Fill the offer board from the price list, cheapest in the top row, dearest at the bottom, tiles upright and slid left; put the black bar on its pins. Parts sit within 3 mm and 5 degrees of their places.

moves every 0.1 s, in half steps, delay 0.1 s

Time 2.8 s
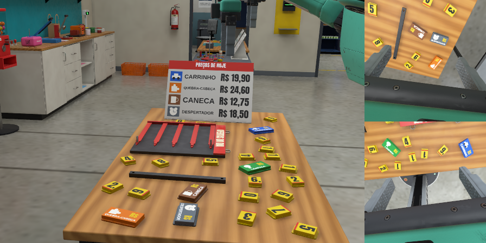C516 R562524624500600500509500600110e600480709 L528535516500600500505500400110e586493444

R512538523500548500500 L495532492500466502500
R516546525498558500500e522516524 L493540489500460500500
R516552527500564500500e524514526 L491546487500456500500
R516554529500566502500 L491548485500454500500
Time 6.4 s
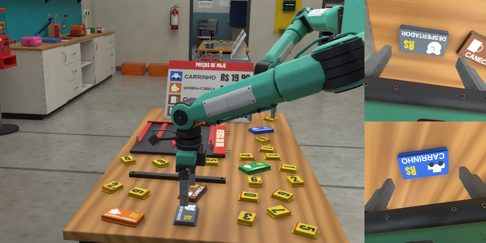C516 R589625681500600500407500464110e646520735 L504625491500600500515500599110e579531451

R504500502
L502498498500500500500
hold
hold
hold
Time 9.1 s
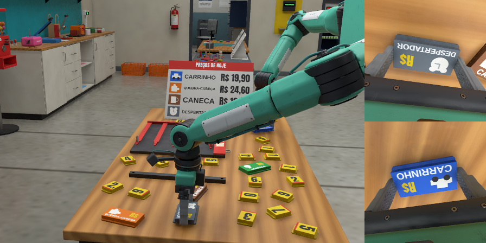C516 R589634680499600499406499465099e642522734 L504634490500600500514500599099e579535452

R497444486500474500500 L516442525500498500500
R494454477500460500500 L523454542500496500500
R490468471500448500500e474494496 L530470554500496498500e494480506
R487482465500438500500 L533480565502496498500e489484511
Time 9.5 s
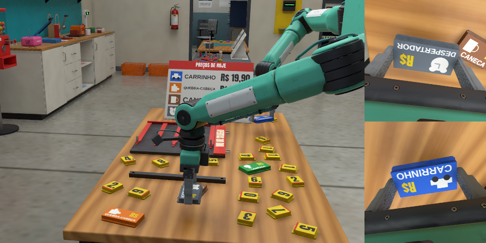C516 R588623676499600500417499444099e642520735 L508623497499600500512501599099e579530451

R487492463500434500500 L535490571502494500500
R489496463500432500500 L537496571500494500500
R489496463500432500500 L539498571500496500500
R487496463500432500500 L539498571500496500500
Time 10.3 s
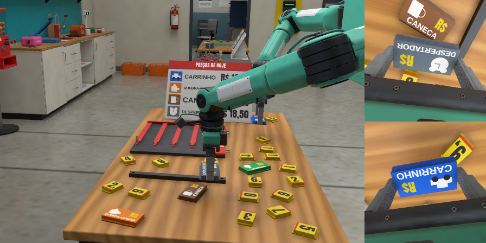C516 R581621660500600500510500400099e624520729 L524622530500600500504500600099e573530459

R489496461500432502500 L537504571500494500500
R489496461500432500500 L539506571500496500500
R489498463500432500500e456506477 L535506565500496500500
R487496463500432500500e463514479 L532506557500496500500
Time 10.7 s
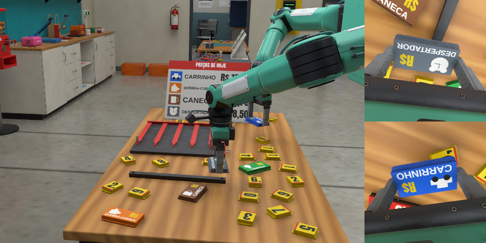C516 R579621653500600499552500415099e614520725 L531624543500600500501500600099e569532467

R489496463500432500500e462510477 L525506544
R489496463502434500500 L518504531502498500500
R487496461502432500500 L513502517
R487494461500432500500
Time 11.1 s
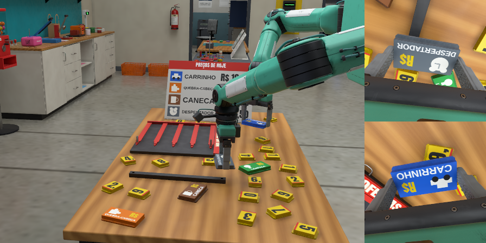C516 R575620644500600500590500457099e605521720 L535625552500600500498500600099e568534472

R489496461500432500500e452490466
R489496463500432500500e452486466 Le495492508
R487494463500432500500
R489496463500432500500
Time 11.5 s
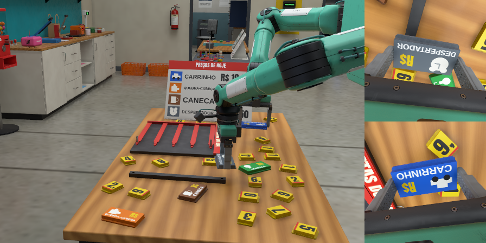C516 R573620637500600500600500500099e596518714 L535625552500600500499500600099e567533473

R489498463500432500500
R487496463500432500500e459486463
R487494463502432500500e463496463
R489496461502432500500e472512472
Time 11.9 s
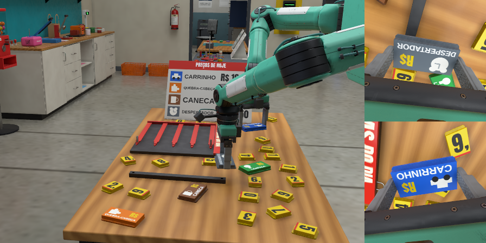C516 R570620629500600500587501549099e588517707 L535625552500600501498499600099e567533472

R489496461500432500500
R489498463500432500500
R487496463500432500500 L502498500
R487496463500432500500
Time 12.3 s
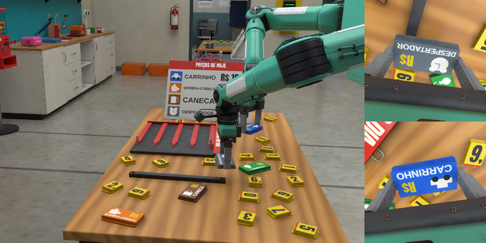C516 R567619621500600500552500586099e582517700 L535625552500600501498499600099e567533473

R489496465500436500500
R492496469500444500500e471484462
R494496477500456500500e478486468
R495496484500470500500
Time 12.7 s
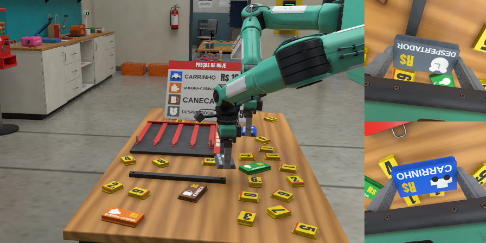C516 R564619614500600499506501600099e577514692 L535625552500600501498499600099e567533473

R499498490500482500500
R500498496
hold
hold
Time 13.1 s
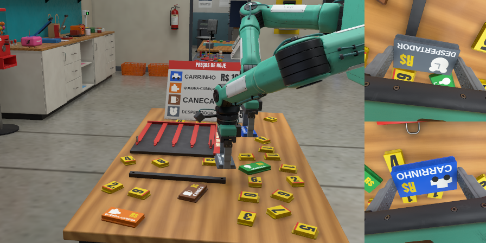C516 R563619613500600499498501600099e576514691 L535625552500600501498499600099e567533473

B503498499
B511491495
B522482489
B532473483
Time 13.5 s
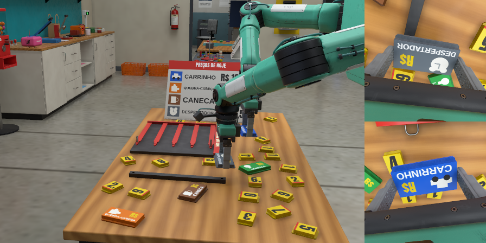C516 R560618617499600500500500600099e573514696 L531625557499600501500499600099e561533478

B540467479
B545463478
L504496500498500500500 B545462477
B542464478
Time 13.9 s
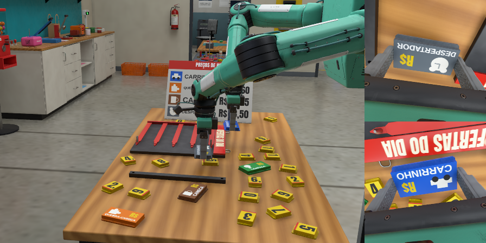C516 R546619639500600499506501600099e563514719 L514626580500600500506500600099e537533502

B536470481
B528477486
R504496494502498500500 B517486492
hold
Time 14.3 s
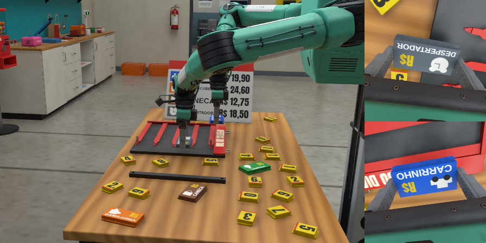C516 R536619658500600499511501599099e558514734 L501625601500600499511501599099e522533518

hold
L504496494
hold
hold
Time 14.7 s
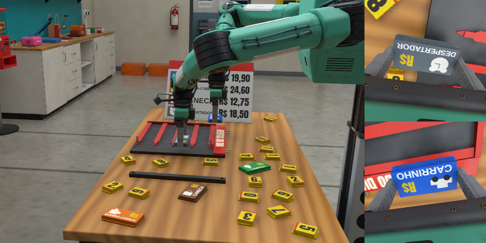C516 R536618657500600500510500600099e557514734 L501625600500600500511500599099e522533518

hold
hold
hold
hold
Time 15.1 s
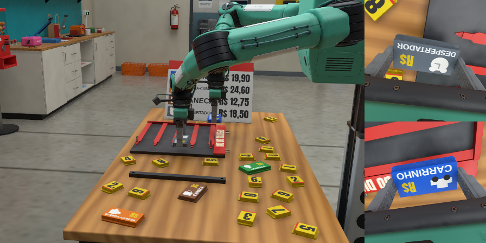C516 R535619658500600500510500600099e557514734 L500625601500600500511500599099e522533518

hold
L500518504
L500536506
L502540504
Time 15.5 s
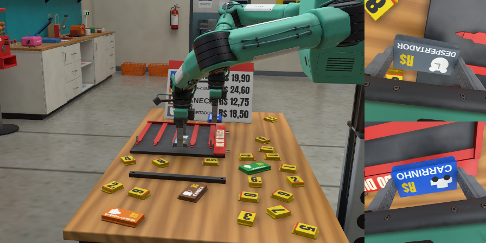C516 R535619658500600500510500600099e557514734 L500628602500600500511500599099e522535520

L502532502
L502522500
L502512500
L504504506
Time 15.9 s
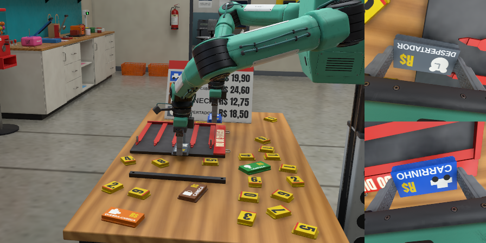C516 R535619658500600500510500600099e557514734 L500634602500600500511500599099e523539521

L505500518500500500510
L507498541500500500506
L510498561
L511498573
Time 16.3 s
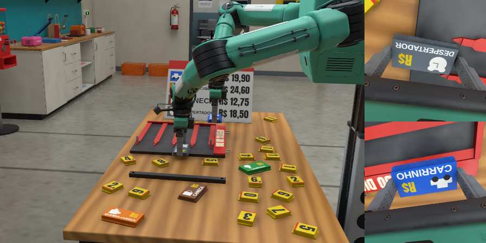C516 R535619658500600500510500600099e557514734 L501635610500600500511500599105e521540528

L509498575
L509498573
L511498571e497504572
L511498571e501508570
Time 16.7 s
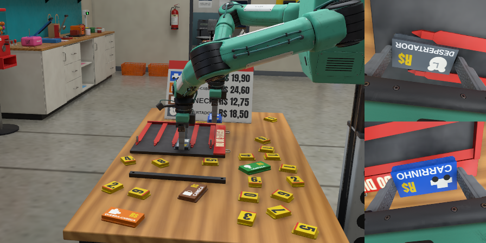C516 R535619658500600500510500600099e557514734 L503635624500600500511500599105e521542543

L509494567e503508564
L507476539
L504456506
L502442478
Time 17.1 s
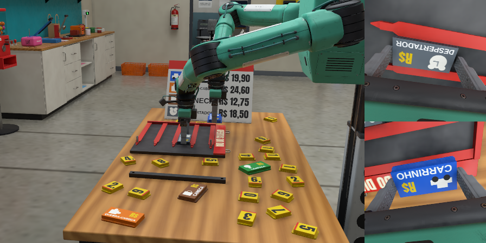C516 R535619658500600500510500600099e557514734 L504630635500600500511500599105e520540550

L503442460500502500505
L505460434500506500500
R500498496 L507482410500508500500
R489500485 L506494388500508500500
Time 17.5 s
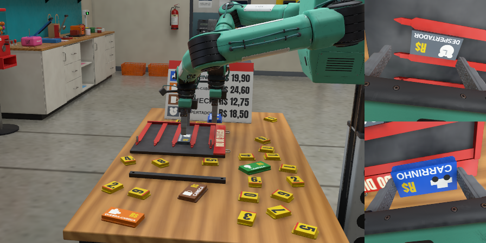C516 R535619658500600500510500600099e557514733 L505622623499600500514500599110e519534536

R474500470 L505496374500508500500
R457502453 L506498368500510498500e522478387
R444502440 L508498368500510498500
R433502429 L508500368500510500500
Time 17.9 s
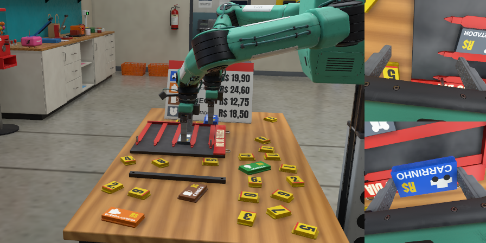C516 R528620651500600500510500599099e551516725 L505622599500600500520500598110e524530511

R424502420 L508500370500510500500
R422504416 L508502370498510500500
R422504418 L508502370498510500500e555482408
R422504420 L507504372500510500500e561480410
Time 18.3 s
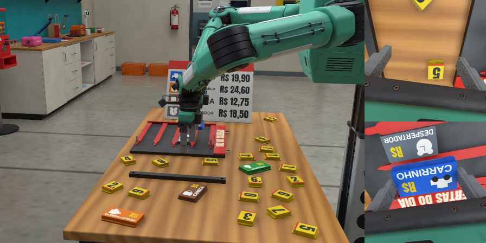C516 R512621633501600500510500600099e541521707 L506622571500600500528500596110e535527488

R422504420500502502500 L507504374500510500500e566484415
R420504420 L507504372498510500500e570486421
R422506420 L507506374498510500500e569486431
R431506431 L508506388500510500500
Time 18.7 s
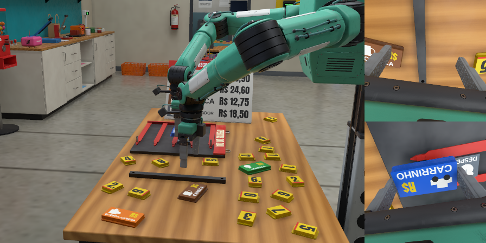C516 R494622616501600500511500599099e536527686 L507623543500600500535500594110e551523470

R442506442 L507506406500508500500
R457504459 L505504432498506500500
R472502476 L503502458
R487500491 L503500482
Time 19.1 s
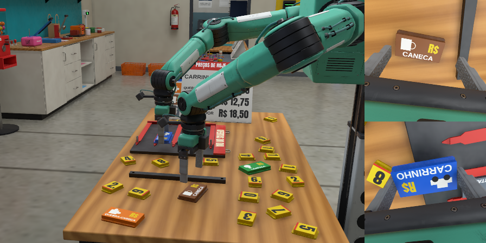C516 R483624604501600500511500599099e535531671 L508625524500600500540500592110e560522463

L502498496500500500500
hold
hold
hold
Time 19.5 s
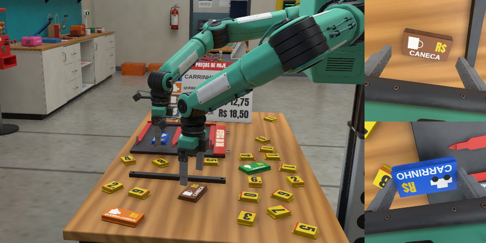C516 R482624603500600500511500599099e535532671 L508625523500600500540500592110e561522462

hold
R502498504
L502498504
R504498504
hold
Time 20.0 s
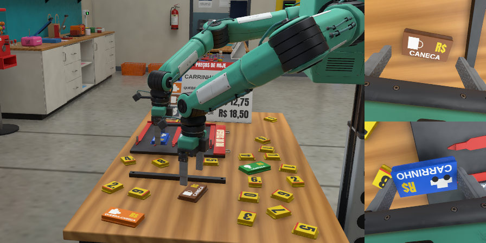C516 R481624603500600500511500599099e535532671 L508625523500600500540500592110e561522462

hold
R502496502
R504508502 L506512502
R508528503 L510538505500502500500
R510542501 L512554505
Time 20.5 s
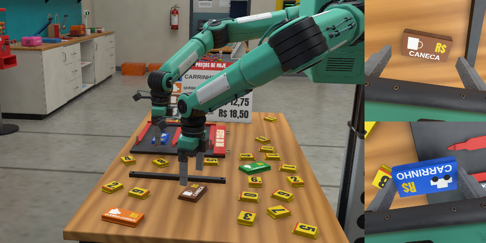C516 R482627603500600500511500599099e536534670 L509629523500600500541500591110e560524463

R506540502 L508554503e476522520
R504530502 L504540502
R502518502500498502500 L502520502
R504508506 L502504502500500500482
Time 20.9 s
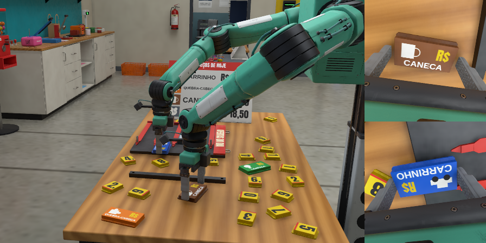C516 R482634603500600500511500599099e537538669 L510638523500600500541500591110e557527466

R505502512
R508498531500500500510
R510498555500500500506
R511498573 L502486502
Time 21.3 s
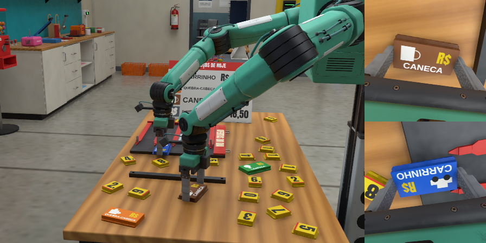C516 R483635608500600500510500600109e537537675 L510639523500600500541499591100e557527466

R510498577 L504464502498500502490
R511498575 L504446506500504502500
R511498573e506488553 L503438512500512500500
R511498575 L506444523500524498500
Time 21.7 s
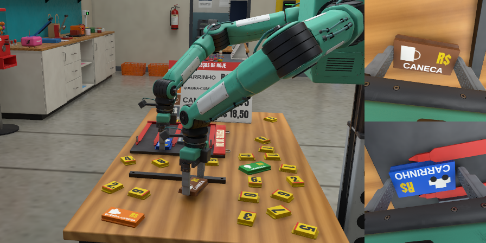C516 R485635624499600500510500600105e538534689 L510631524499600500543500590099e560524463

R511498575 L507454537500536500500
R508486559 L506466549498548500500
R504466526 L506480557498556500500e462492527
R510450499 L508490559500560500500e457494533
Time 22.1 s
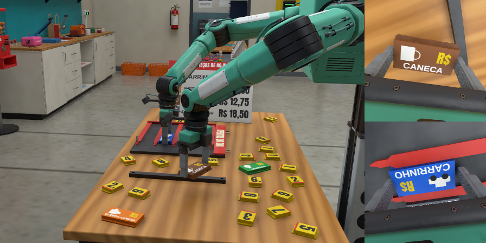C516 R486633637499600500510500600105e540530699 L511622532500600499568500574099e556521466

R523440488 L510496559502562500500e459498533
R545448483500500498460 L510496559500562500500
R568470477500500498460 L510496561500562500500
R591488469500500500461 L509496563500562500500
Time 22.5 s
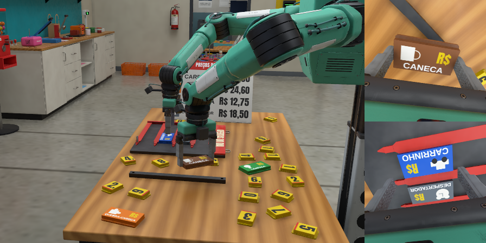C516 R495622633500600500510500600076e540523703 L512621546500600500595500530099e547521473

R605496462500498500500e500484502 L509498563500562500500
R613498458e497488492 L510498561500562500500
R616498456500498500500 L510500559500562500500
R616500456 L510500559500562500500
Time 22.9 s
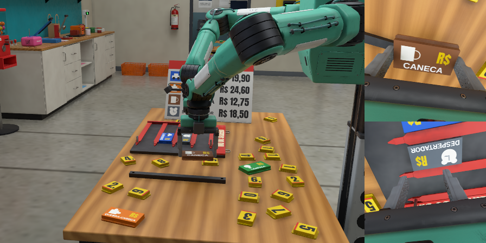C516 R518622624499600500509500600058e540520702 L514622559500600500599500483099e539521482

R616500456498498500500 L510500561500562500500
R616502456 L508498561500562500500e462496553
R615502458500498498500 L508500561500560500500e462494557
R615504458 L510500561500560500500
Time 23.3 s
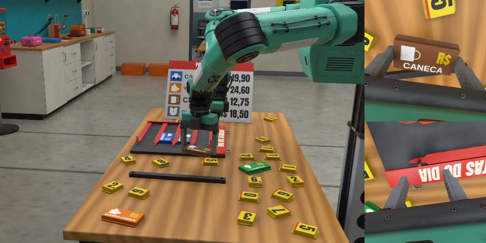C516 R540622615499600500508500600058e538523696 L515622570500600500584500445099e531520493

R616504456500498500500e490526447 L510500561500562500500
R616506456500498500500e490530439 L508500561500562500500
R616508456500496500500e493538435 L510502559500562500500
R609510460e497542434 L510504559502562500500
